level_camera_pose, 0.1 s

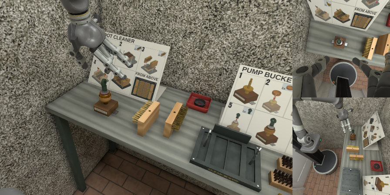R -169 318 602, 7 97 23, 96 0 -30, 69, tips 0 -47 176, 30 124 157, 0 45 178, -30 123 159. Base. Camera 586, 3 60 80, 100 -6 0
R458580400507597523596500470069t500500500i500500500m500500500r500500500 B500500500

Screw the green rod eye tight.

done
